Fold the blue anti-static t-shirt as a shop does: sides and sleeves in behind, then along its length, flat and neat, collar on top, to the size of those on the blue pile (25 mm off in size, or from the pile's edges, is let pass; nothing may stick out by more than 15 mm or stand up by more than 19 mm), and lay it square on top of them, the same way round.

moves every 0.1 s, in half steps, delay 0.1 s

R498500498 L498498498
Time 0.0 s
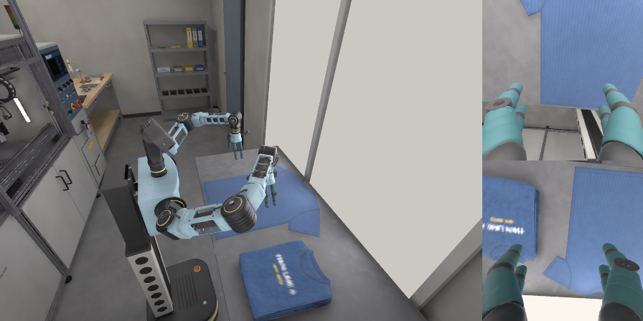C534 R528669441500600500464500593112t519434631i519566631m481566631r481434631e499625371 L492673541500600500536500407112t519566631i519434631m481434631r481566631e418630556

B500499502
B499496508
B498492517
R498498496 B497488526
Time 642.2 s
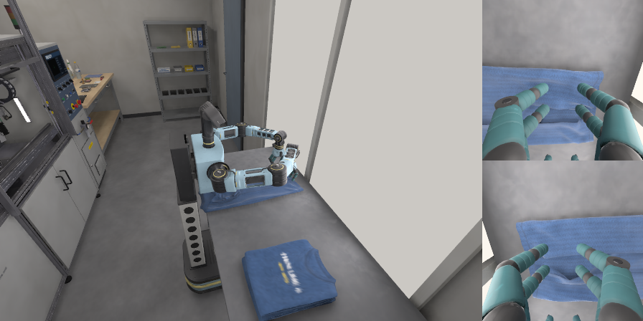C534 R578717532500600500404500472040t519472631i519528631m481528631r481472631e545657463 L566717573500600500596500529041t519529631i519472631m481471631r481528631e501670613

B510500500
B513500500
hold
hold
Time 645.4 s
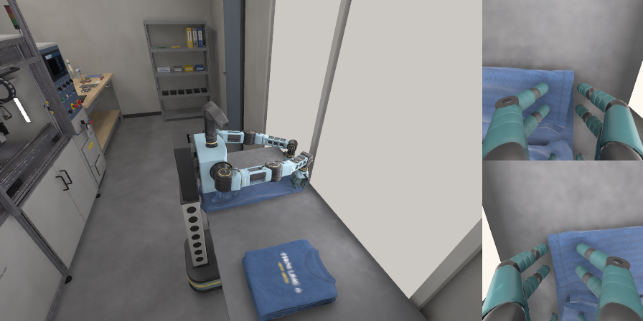C534 R599736536495600498404494473040t519472631i519528631m481528631r481472631e543671488 L586736574495600498596505527041t519529631i519472631m481471631r481528631e514675593

hold
Lm500501500
hold
Rm500500501
hold
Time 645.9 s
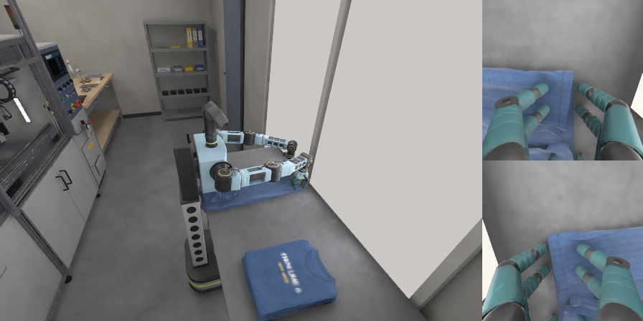C534 R599737536495600498404495473040t519472631i519528631m481528631r481472631e543672489 L586737574495600498596505527041t519529631i519472631m481472631r481528631e514676593

Rt500504500i500495499m500496500r500505500 Lt500495500i500505500m500505500r500495500
R494500496i500495500m500495500 L494500498
R490500496t500504500i500495500m500495500r500505500 L492500496t500495500i500505500r500495500
R490500494t500504500i500495500m500495500r500505500 L492502496t500495500i500505500m500505500r500495500
R490500494t500504500i500495500m500495500r500505500 L492502498t500495500i500505500r500495500
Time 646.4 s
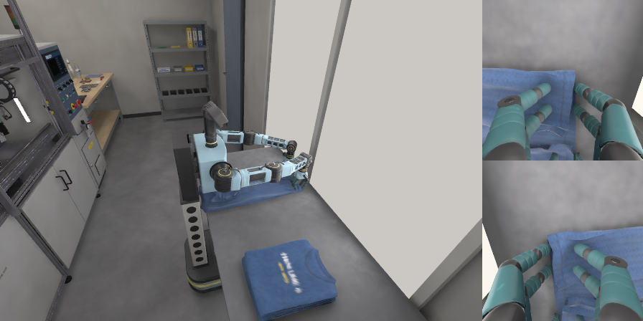C534 R598737536495600498404495473031t519476631i519524631m481524631r481477631e543671487 L585737574495600498596505527031t519523631i519476631m481476631r481523631e513676594

R490500494t500504500i500495500m500495500r500505500 L492502498t500495500i500505500m500504500r500495500
R490502496t500504500i500495500m500495500r500505500 L490502496t500495500i500505500m500505500r500495500
R492502496t500504500i500495500m500495500r500505500 L490502496t500495500i500505500r500494500
R492500496t500504500i500495500m500496500r500505500 L490502498t500495500i500505500m500504500r500494500
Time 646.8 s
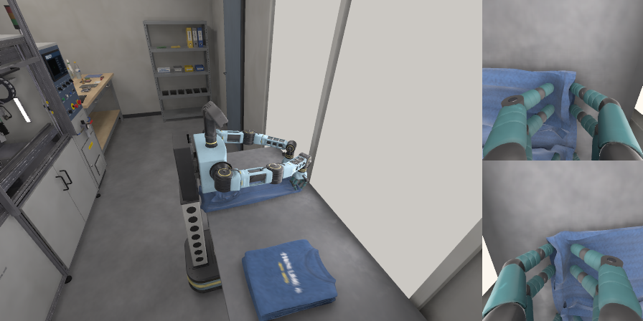C534 R597737535495600498404495473022t519481631i519519631m481518631r481482631e545671484 L584737574495600499596505527021t519517631i519480631m481480631r481518631e513676595

R492502496t500504500i500495500m500495500r500505500 L492502498t500495500i500505500m500505500r500494500
R492502494t500504500i500495500r500506500 L492502498t500495500i500505500r500494499
R490502496t500504500i500495500m500495500r500506500 L492502498t500495500i500505500m500505500r500493499
R492502496t500505500i500495500m500495500r500506499 L490502498t500495500i500505500m500505500r500494499
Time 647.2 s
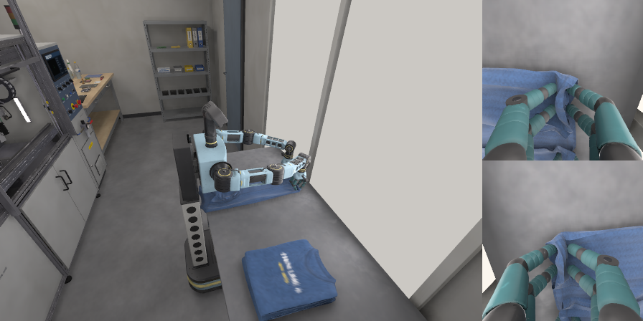C534 R596737535495600498404495473012t519485631i519514631m481514631r481486632e545671482 L582737574495600498596505527010t519511631i519485631m481485631r481513631e512676597

R492502496t500505500i500495500r500507499e502494494 L490502496t499494500i500505500m500505500r500495500
R492502496t500505500i500495500m500495500r500507499 Lt499494500i500506500m500505500r500495500
Rt500505500i500494500m500495500 L494502498t500493499i500506500m500505500r500494500
Rt500506500i500494500m500495500r500507499 Lt500498498i500501499m500505500r500493499
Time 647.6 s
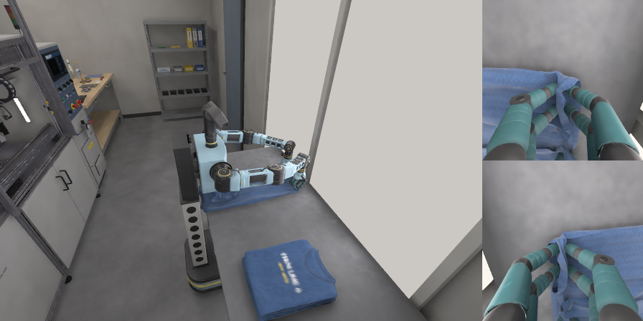C534 R595737535495600498404495473004t519490632i519510632m481511631r481490632e546670480 L581737573495600499596505527004t518508633i519488632m481489631r481510632e512677599

Rt500507500i500494500m500494500r500503499 Lt500498498i500501499m500506500r500491499
Rt500502499i500498499m500493499 Lm500507499r500496498
Rt500512494i500483492m500484493r500518492 Lt500488495i500515494m500514493r500483491
Rt500523487i500467480m500469481r500534480 Lt500478488i500530483m500529482r500468479
Rt500531479i500457466m500460467r500544465 Lt500471481i500541470m500539469r500457465
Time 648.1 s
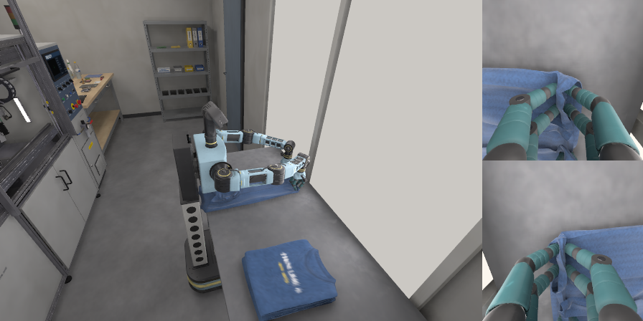C534 R594737534495600498404495473001t519491632i519509632m481508632r481490633e546669479 L581737573495600498596505527003t518508632i519488631m481491632r481509633e511677599

Rm500460467 Lt500471480i500540470m500539469r500457465
Lr500458465
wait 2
R500504498t500529481i500461469m500463470r500541468 L500504500t500473482i500537473m500536472r500461468
R502504498t500512492i500479486m500480486r500523485 L502502502t500489492i500520488m500519487r500479485
R504502500t500487498i500510498m500510498r500492497 L504502502t500514499i500492499m500490498r500510497
R506502500t500475500i500526500m500526500r500475499 L506502502t500526500i500476501m500475500r500526499
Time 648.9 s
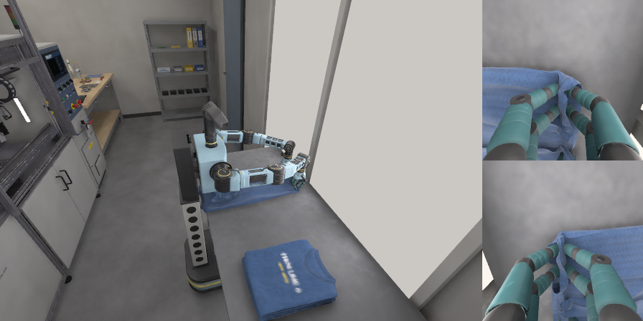C534 R595737534495600498404495473000t518491632i519508631m481508631r481491632e546669480 L581737573495600498596505527001t518508631i519490630m481491631r481508632e512677599

R506500502t500473501i500530501m500529501r500472500 L506500502t500527500i500472501m500472501r500529499
R504498500t500484501i500528500m500527500 L506498502t500517500i500474500m500474500r500520500
R504498500t500492499i500520498m500519498 L504498502t500509500i500481499m500481499r500510500
R504498500t500498499i500508499m500512498r500497500 L504498502t500501501i500492500m500489500r500502501
